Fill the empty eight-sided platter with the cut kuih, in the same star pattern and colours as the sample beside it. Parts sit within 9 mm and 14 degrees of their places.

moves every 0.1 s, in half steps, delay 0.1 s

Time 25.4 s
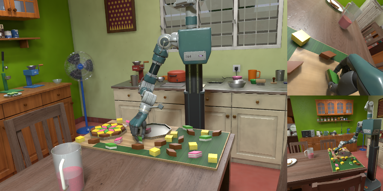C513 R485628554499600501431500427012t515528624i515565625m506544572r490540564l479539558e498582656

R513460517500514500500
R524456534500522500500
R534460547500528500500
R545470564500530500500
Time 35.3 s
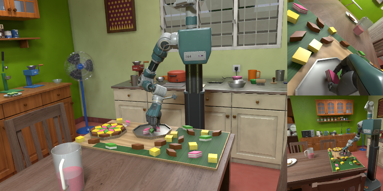C513 R509627583499600501456500410012t515527624i515565625m506543572r490540563l479539557e497575685

hold
hold
R503502499i500499500
Rt500501500
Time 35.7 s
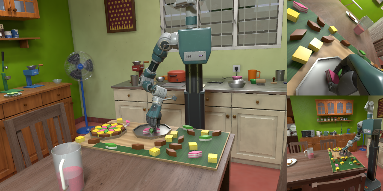C513 R509628583499600501456500410012t515527624i515565625m506543572r490540563l479539557e498575685

R503504499t500499500i500501500
Rt500498500
R503500499t500497500i500502500
R503494499t500497500i500503500
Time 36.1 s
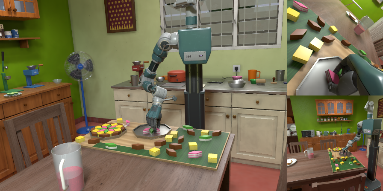C513 R509629583499600501456500410014t515526624i515566625m506543572r490540563l479539557e498575685

R503480499t500494500i500507500m500500501r500500501l500500501
R503464502t500493500i500509500m500500502r500500502
R512458503500506500500t500494500l500500502
R523462505500512500500
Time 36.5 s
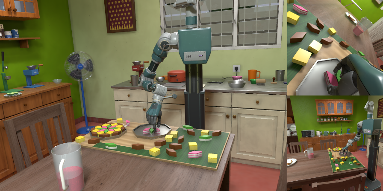C513 R510623583499600501455500411025t515519624i515575625m506543573r490540565l478539559e498575685

R545476507500520500500r500500501
R565490510500522500500e569530496
R590500514500524500500e590534495
R605500516502526501500e602530495
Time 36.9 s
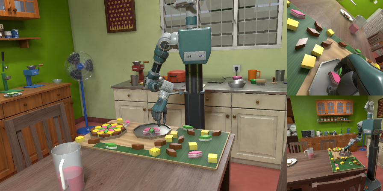C513 R521620584500600500443500418027t515517624i515576625m506543574r490540566l478539559e511581684

R613500519500526500500e614526496
R614502517500526500500m500500501e594518490
R611510518500524500500e555516476
R602514514500524500500e540514466
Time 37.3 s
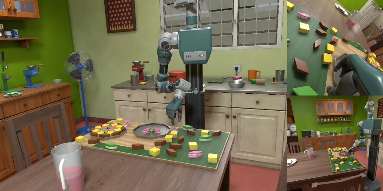C513 R541620588500600500431500428027t515517624i515576625m506543574r490540566l478539559e527584683

R578518511500524500500e546510475
R554516508500524500500e553506486
R530510505502516501500e536502495
hold
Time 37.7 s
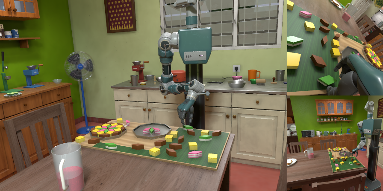C513 R556623590499600499420499440027t515517624i515576625m506543575r490540566l478539559e536586679

hold
hold
hold
hold
